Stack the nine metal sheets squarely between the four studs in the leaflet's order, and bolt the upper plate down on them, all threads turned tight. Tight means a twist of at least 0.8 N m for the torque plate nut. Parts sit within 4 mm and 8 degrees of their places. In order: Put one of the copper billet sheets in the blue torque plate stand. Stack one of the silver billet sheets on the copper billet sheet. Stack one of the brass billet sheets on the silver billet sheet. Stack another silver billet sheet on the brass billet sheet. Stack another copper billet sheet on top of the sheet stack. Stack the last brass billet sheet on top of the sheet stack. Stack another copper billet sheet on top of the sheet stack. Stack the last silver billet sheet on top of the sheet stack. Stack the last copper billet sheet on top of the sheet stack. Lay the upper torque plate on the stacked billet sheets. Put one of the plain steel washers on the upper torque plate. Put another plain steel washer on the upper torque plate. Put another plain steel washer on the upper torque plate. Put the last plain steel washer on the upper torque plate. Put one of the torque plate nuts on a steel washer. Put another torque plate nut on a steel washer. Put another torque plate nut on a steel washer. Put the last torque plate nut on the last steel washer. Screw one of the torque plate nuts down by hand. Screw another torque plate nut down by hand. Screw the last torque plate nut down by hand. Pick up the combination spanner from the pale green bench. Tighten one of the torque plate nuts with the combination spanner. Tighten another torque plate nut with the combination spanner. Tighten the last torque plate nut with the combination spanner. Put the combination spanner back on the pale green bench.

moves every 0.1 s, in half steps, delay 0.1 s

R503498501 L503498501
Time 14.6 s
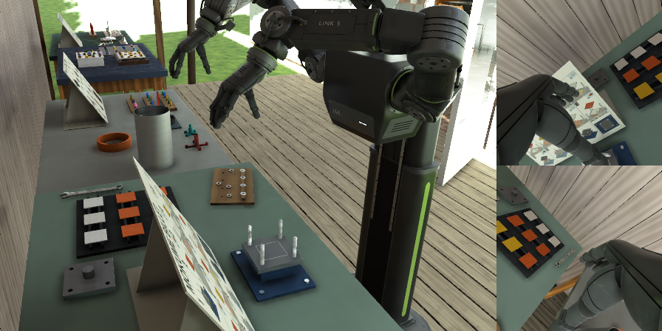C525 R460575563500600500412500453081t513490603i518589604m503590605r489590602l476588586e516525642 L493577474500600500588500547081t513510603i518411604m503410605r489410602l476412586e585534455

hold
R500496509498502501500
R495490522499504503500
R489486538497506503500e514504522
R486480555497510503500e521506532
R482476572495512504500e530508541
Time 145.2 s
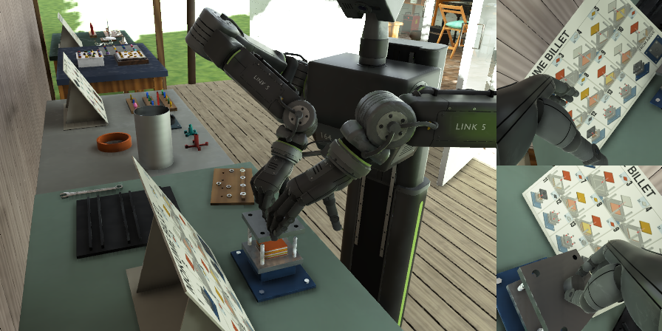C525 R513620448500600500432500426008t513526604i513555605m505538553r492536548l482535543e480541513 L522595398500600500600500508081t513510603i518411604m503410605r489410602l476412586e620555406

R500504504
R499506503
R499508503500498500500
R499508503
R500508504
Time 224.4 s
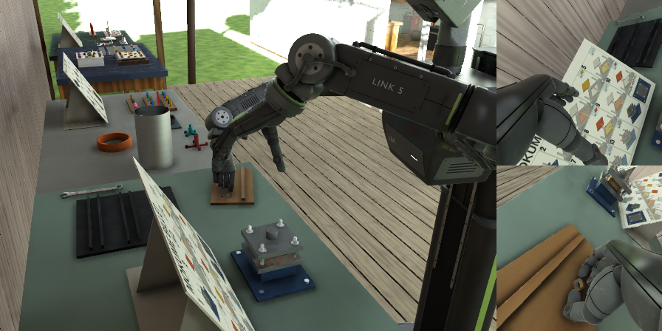C525 R486654539501600500518500402012t514522591i515556592m506536562r492534555l482533550e539591600 L501577417500600500598500480081t513510603i518411604m503410605r489410602l476412586e590552381

hold
Rt501504500i501495500
Rt501502500i501495501
hold
Rt500498500i499500500
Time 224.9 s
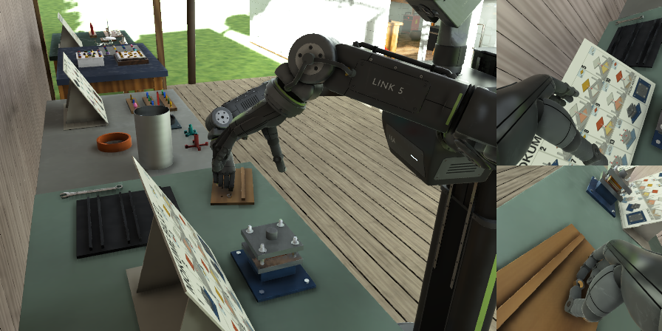C525 R486654539501600500518500402004t514526591i516550592m506536562r492534555l482533550e539591600 L501577417500600500598500480081t513510603i518411604m503410605r489410602l476412586e590552381

Rt500501498i500499498m500500499r500500499l500500499
Rm500500498r500500497l500500498
R501500502t500503499i500497499m500500497
Rl501500498
Rm500500497r500501498
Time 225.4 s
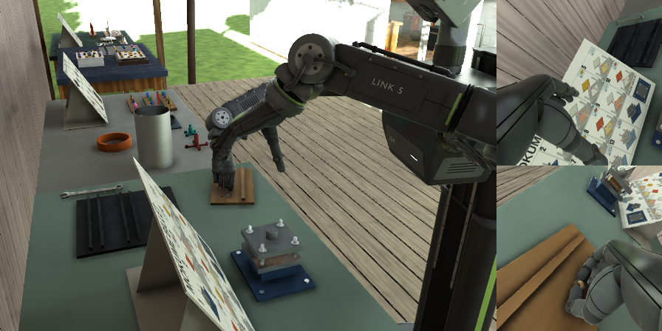C525 R486654539501600500518500402004t514526590i515549591m506536559r492534553l482533548e539591600 L501577417500600500598500480081t513510603i518411604m503410605r489410602l476412586e590552381

Rl500501498
hold
hold
R503488501
R502476499
R503458488
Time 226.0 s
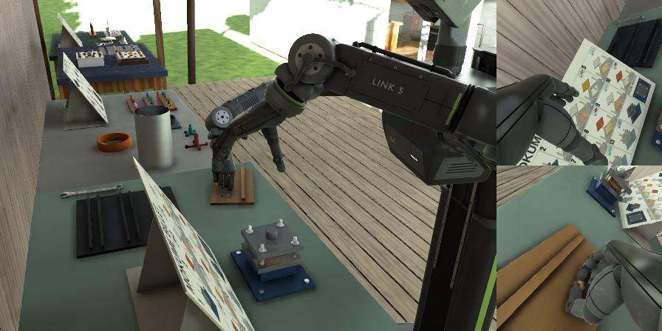C525 R486653539501600500518500402004t514526590i515549591m506536557r492535551l482534546e539591600 L501577417500600500598500480081t513510603i518411604m503410605r489410602l476412586e590552381

R506446471
R512440435
R519442401498502501500e472476467
R524448379e467478456
R526452369e462474445
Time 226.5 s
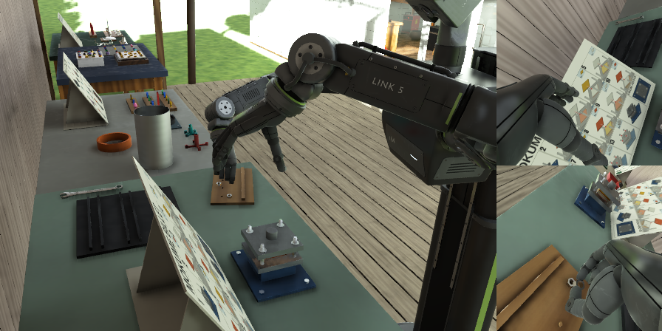C525 R488643528500600500517500401004t514526590i515549591m506536557r492535551l482534546e537587598 L501577417500600500598500480081t513510603i518411604m503410605r489410602l476412586e590552381

R527452367500502500500
R527452367
R527452367498502501500
R525452368498502501500
R524452366e464474407
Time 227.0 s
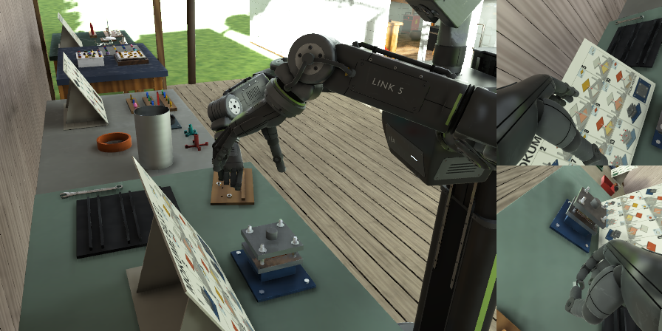C525 R493633500500600500516500401004t514526590i515549591m506536557r492535551l482534546e529582585 L501577417500600500598500480081t513510603i518411604m503410605r489410602l476412586e590552381

R524456366498502501500e469468400
R526462365
R528468364498502501500
R526478365499504503500
R526488369
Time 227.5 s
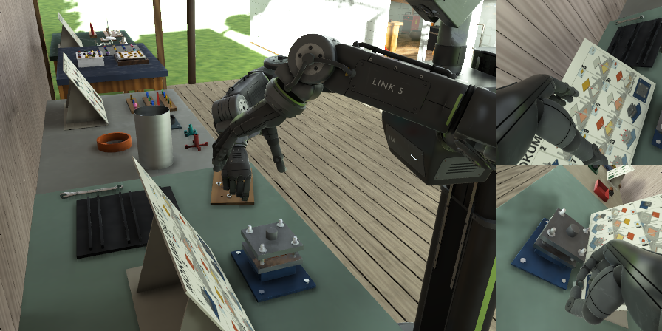C525 R497625472500600500515500401004t514526590i515549591m506536557r492535551l482534546e523576564 L501577416500600500598500480081t513510603i518411604m503410605r489410602l476412586e590552381

R521498392e499498397
R518504419e503498420
R511506453e503504454
Re502502475
R503500497
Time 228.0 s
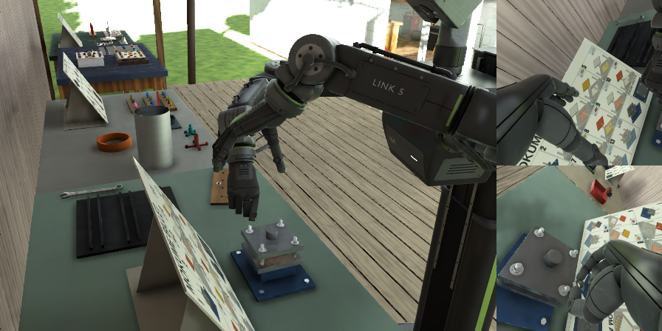C525 R501625453500600500514500401004t514526590i515549591m506536557r492535551l482534546e522575545 L501577416500600500598500480081t513510603i518411604m503410605r489410602l476412586e590552381

hold
hold
hold
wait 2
R501498506
hold
